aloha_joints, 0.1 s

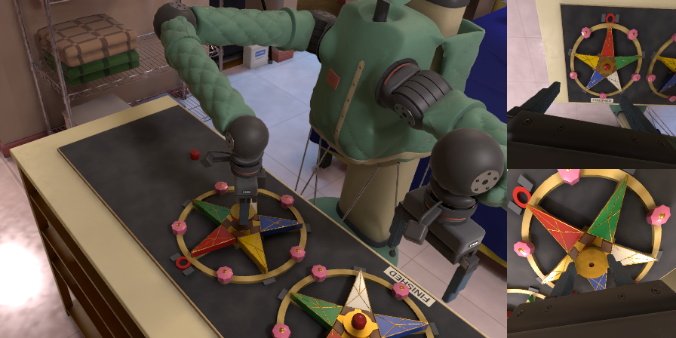R joints 103 1 -96 91 -77 84 -66, 653 290 83, 0 0 -100, -43 -90 0, 56. L joints 151 86 -123 101 -81 116 -164, 566 699 277, 0 0 -100, 0 -100 0, 110. Torso joints 469. Camera 1062 968 842, -42 -66 -63, -87 49 6
[2.635, 1.506, -2.148, 1.770, -1.414, 2.029, -2.861, 1.00, 1.802, 0.015, -1.672, 1.588, -1.348, 1.467, -1.147, 0.51, 0.469]

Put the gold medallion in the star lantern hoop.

[2.635, 1.506, -2.148, 1.770, -1.414, 2.029, -2.861, 1.00, 1.801, 0.014, -1.673, 1.587, -1.350, 1.466, -1.147, 0.47, 0.469]
